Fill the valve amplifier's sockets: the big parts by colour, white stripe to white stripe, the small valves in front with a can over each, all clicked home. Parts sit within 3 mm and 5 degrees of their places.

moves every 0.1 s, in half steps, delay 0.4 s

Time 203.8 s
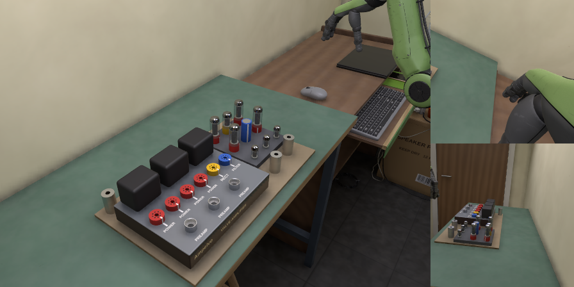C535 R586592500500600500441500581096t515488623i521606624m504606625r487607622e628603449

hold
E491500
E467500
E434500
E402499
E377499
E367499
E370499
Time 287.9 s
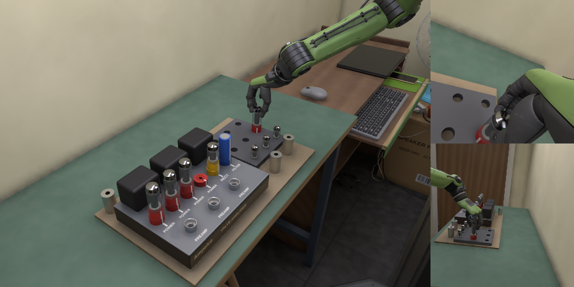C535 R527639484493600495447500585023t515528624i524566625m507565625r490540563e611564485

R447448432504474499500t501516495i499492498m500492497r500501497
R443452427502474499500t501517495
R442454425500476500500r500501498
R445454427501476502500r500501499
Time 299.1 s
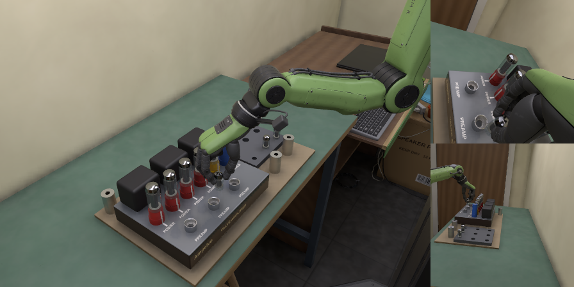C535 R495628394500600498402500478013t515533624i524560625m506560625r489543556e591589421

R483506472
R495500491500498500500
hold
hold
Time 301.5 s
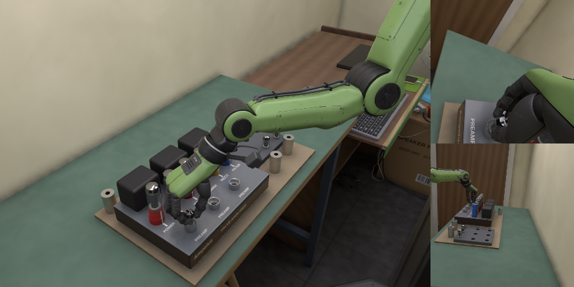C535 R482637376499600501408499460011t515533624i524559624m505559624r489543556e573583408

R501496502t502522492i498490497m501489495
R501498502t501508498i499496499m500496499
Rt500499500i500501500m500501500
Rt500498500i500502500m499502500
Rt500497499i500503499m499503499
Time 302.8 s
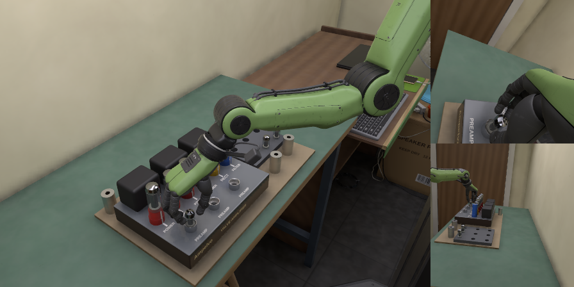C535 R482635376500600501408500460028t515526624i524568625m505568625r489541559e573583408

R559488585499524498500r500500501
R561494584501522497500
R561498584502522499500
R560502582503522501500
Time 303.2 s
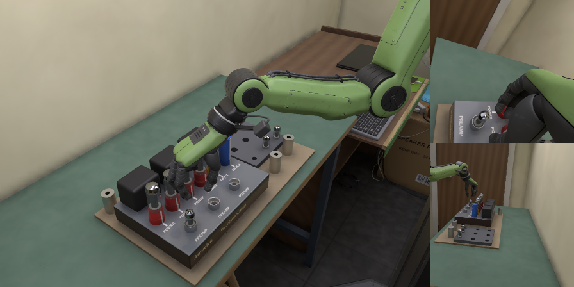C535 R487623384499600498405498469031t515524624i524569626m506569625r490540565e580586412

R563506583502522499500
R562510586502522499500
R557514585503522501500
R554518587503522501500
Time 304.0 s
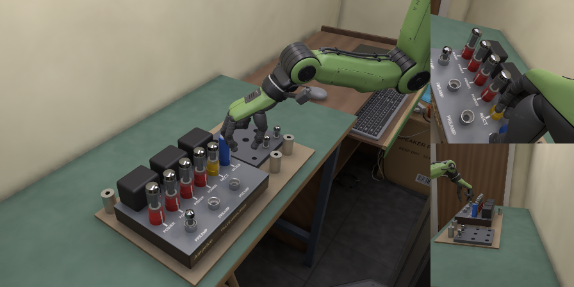C535 R513623420498600499400498502031t515524624i524569626m506569625r490540566e608587444

R534534590502516499500
R530532587499516498500
R525526572499514498500
R518518555499510498500
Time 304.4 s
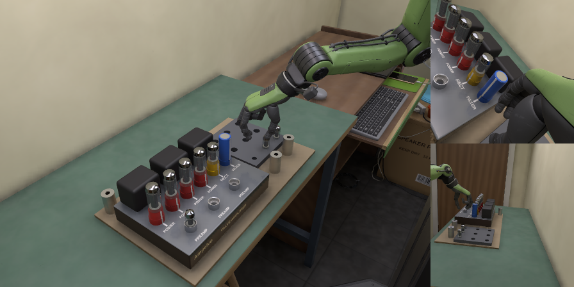C535 R523629439498600501402498517031t515524624i524569626m506569625r490540566e616578464

R509510529500506500500
hold
R500500500
hold
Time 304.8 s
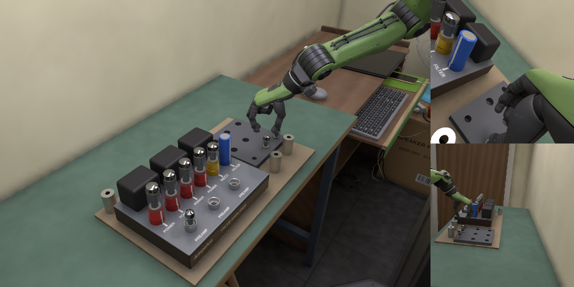C535 R530636457499600500404499528031t515524624i524569626m506569625r490540566e619567479

R500502500
R500516500500498500500
R499532498500496500500t500502500i500498500m500498500
R499538498500496500500t501503500
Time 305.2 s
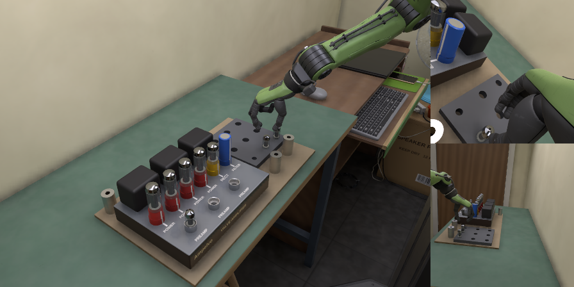C535 R531637461499600500405499531031t515524624i524569626m506569625r490540566e619565482

R499536498500496500500t500502500i500496500m500497500
R500528500500496500500t500503500i500494500m500496500
R500522500t500503500m500496500
R500512500i500494500m500495500
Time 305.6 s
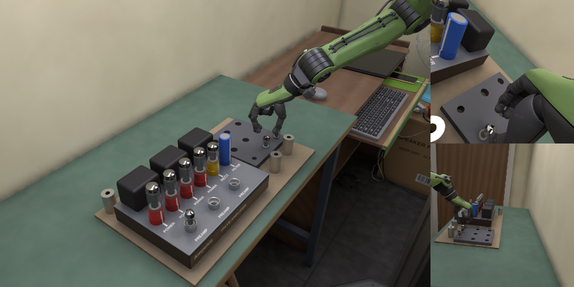C535 R531641461500600500404500529030t515524624i524569626m506569625r490540566e620567480

Rt500503500i500494500m500495500
Rt500503500i500494500m500495500
Rt500503500i500494499m500495500
Rt500499500i499499499m500495500
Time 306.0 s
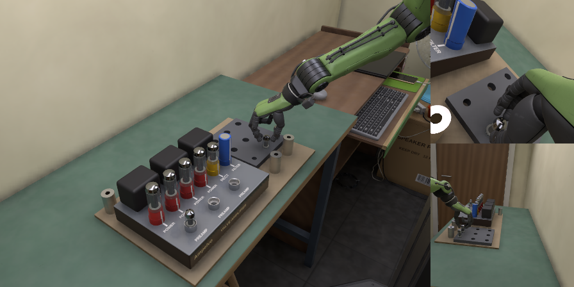C535 R531647461500600500404500527021t515528624i524563626m506564625r490540566e620570476

Rt500504499i499497499m500499499
Rt501510497i499496498m500498498r500500498
Rt501511497r500500497
hold
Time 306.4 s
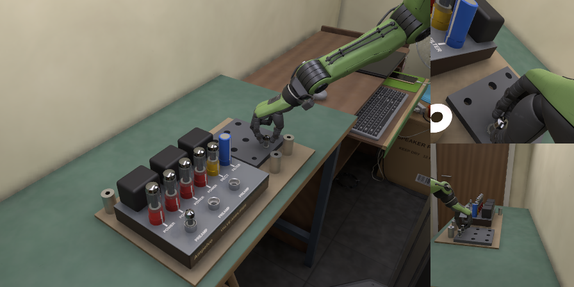C535 R531648461500600500404500527015t515529624i524558626m506559625r490540566e620570475

Rt501509498i499495499m500496499r500500497
R499496498m500496498r500500497
R494480496502498499500i498494498
R485464489504496500500t501509498m500495498r500500497
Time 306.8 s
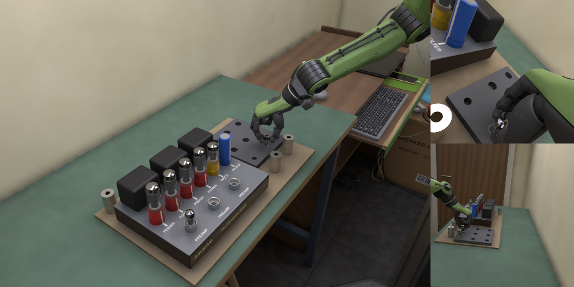C535 R531648461500600500404500527014t515530624i524558625m506559625r490540564e620570475

R460470466509492501500
R440484443508486499500t501511497r500501497
R452494422509480495500
R480492411507478491500
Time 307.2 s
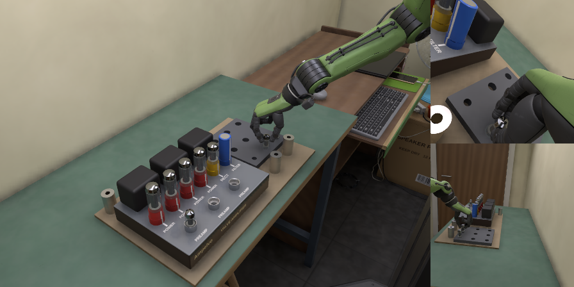C535 R531646460500600500404500527013t515530624i524558626m506559625r490540561e620570476

R504476407502478493500t502511497r500501499
R512462406498480494500
R495462408495482498500
R471470406492486501500r500501499
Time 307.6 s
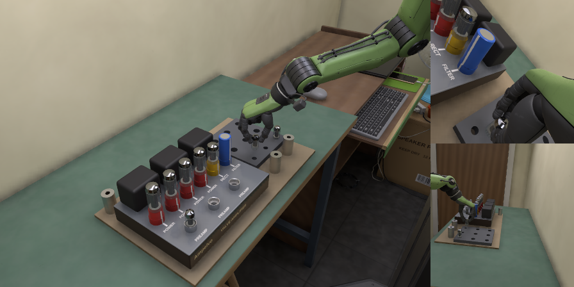C535 R521642450501600506401500517013t515530624i524557625m507559625r490541557e614578466

R449482408490488502500
R437492412491490503500m499495498
R436490415489490504500
R438486414491488503500
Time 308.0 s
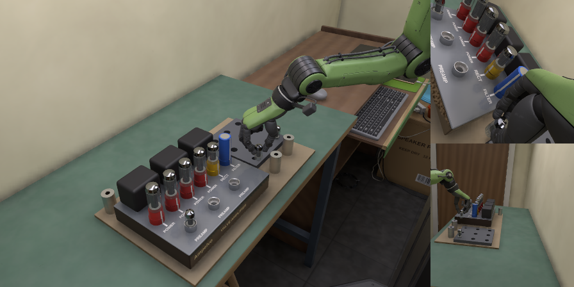C535 R521635430504600506400504502013t515530624i524558625m507559625r490542557e613584451

R437480417493484505500
R439480422498480505500t502512497i499494498
R448486434503478501500t502513497
R460496449506478500500
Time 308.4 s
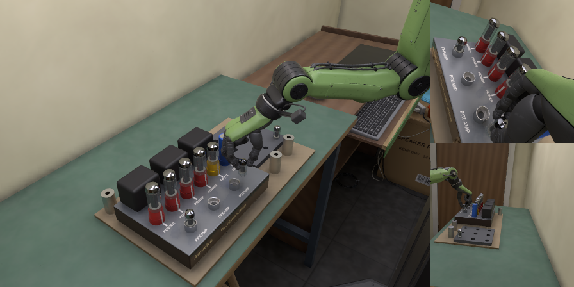C535 R509632411502600499400502493013t515530624i524558625m506559625r490543556e603589434

R479500472504486500500i499493498
hold
R502500499
R502500499
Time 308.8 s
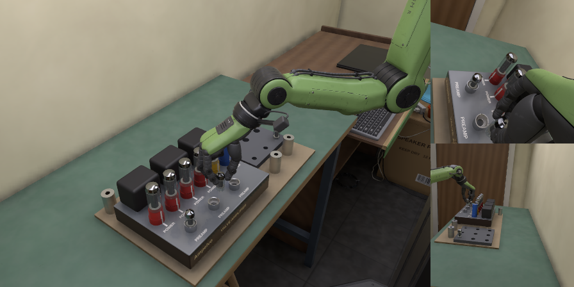C535 R496629395500600498402499479013t515531624i524558625m506559625r490543556e590589421

hold
hold
R502510499498504501500t501515495i498492497m500493496
R503520501496506501500t501516495i498491497
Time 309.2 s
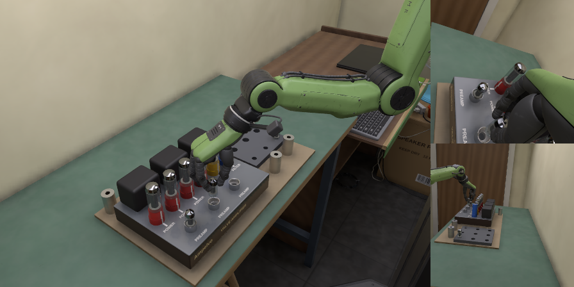C535 R493629392500600500404500473013t515531624i524558626m506559625r490543556e587588418

R503522503497504503500t501517494i498490497m500491496
R501518502t501517495
R500516500
R499514498
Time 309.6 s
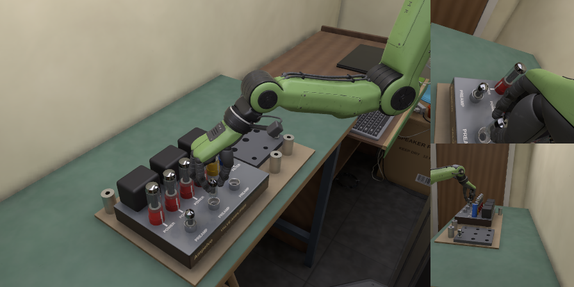C535 R493629391500600499403499474013t515531624i524558626m506559625r490543556e587588418

R502514499
R503516501
R503514501
R503512501
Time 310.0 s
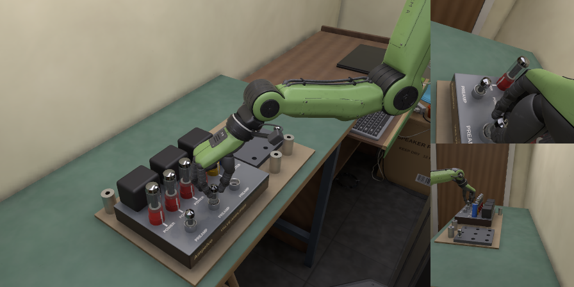C535 R494634392498600498403498476012t515531624i525557626m506559625r490543556e588588418

hold
hold
R503520501t504526490i497488495m499488494
R503526501t504530487i496485494m499486493
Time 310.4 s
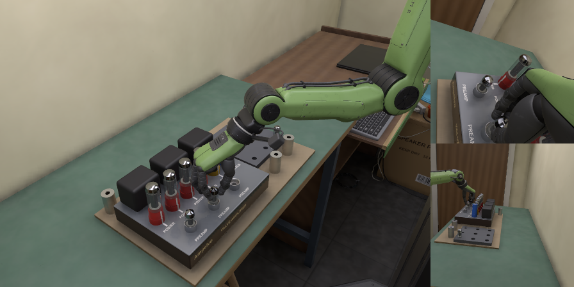C535 R494635392497600498403497476012t515531624i525556626m506558625r490543556e589588418

R503526501t504531487
Rm499485493
Rt504529488
hold
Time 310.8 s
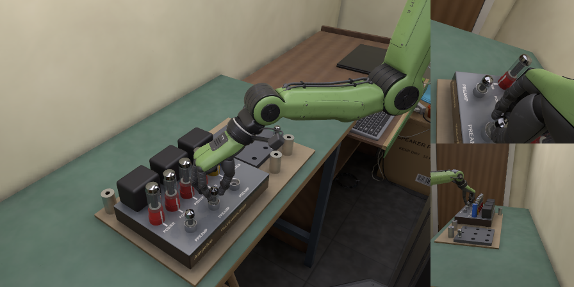C535 R494636392497600498403497476011t515531624i525556626m506558625r490543556e589588418

hold
R501510502
R501504502
R501500502
R501496502t504522492i497488495m501489495
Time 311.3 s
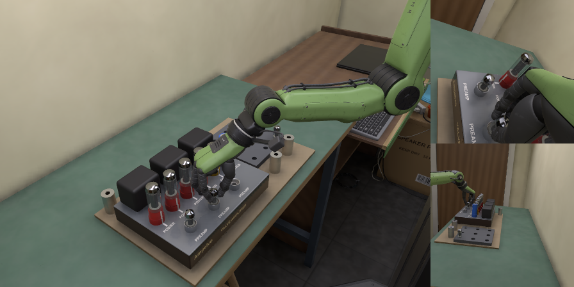C535 R494637392497600498403496476010t514532624i525556626m505558625r490543556e589588418

Rt501508498i499496499m500496499
R501498502t500499500i500501500m500501500
Rt500498500i500502500m499502500
Rt500497499i499503499m499503499
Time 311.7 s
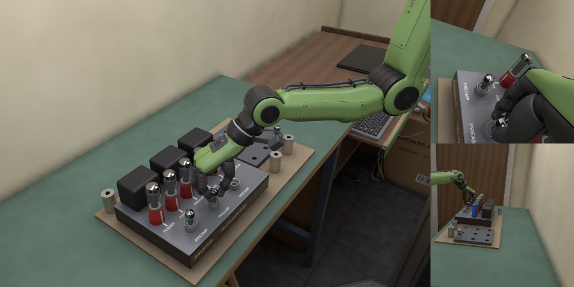C535 R494636392498600498403497476010t514532624i525556626m505559625r490543556e589588418

R500500500t500496499i499503499m499503499
R500496500t500493500i500512499m501508500r500498504
R500478500t500495501i500513499r500499505
R504458505500502500500i499509500r500500506
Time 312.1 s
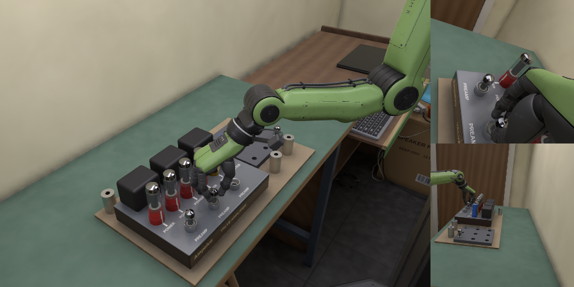C535 R494636392498600498403498476014t515530624i525558626m505561626r490543556e589588418

R519446527498508501500i499502500m501502500r500499506
R537448552497516503500i499498501
R553466572499520503500m501500500r500498504
R562488581501520502500
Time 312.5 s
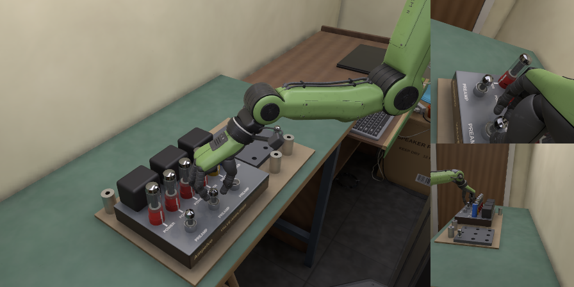C535 R494634392498600498403498476029t515525624i525568625m505568625r490541559e589588418

R564504587502520499500r500500501
R562510586504520499500
R560514586504518500500
R558518587503516501500
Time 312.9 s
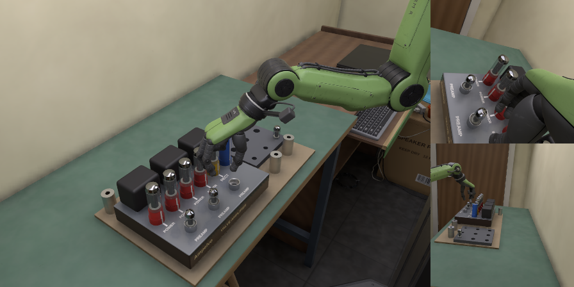C535 R501624401496600497401496486031t514524624i524570626m506570625r490540565e596589426

R555520590503516501500
R554522593503514501500
R552524594502512499500
R548524593501510497500
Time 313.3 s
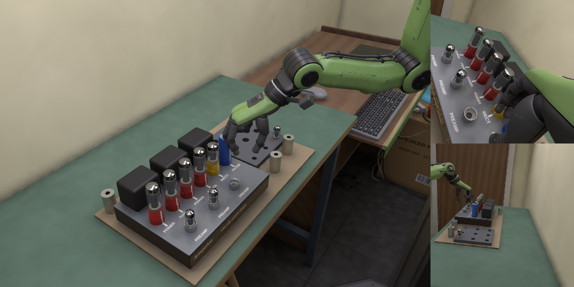C535 R514626420496600499400496500031t514524624i524569626m506569625r490540566e610587445

R544524595501510497500
R540522596500508496500
R538520597499508496500
R535518594498506494500
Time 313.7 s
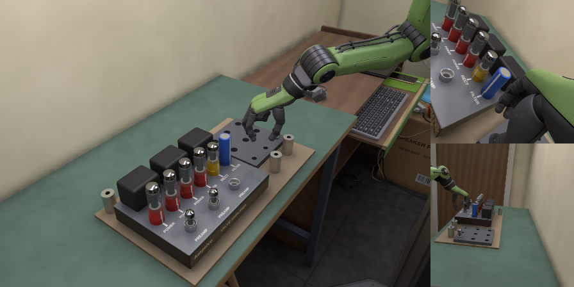C535 R526630440495600501401495510031t514524624i524569626m506569625r490540566e621576467

R529512579498504494500
R519508557498504494500
R511504530
hold
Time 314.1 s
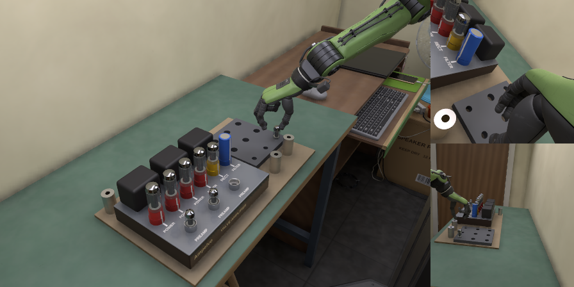C535 R536635460497600501401497517031t514524624i524569626m506569625r490540566e622558487

hold
R499500498
R500504500
R500518500500502500500
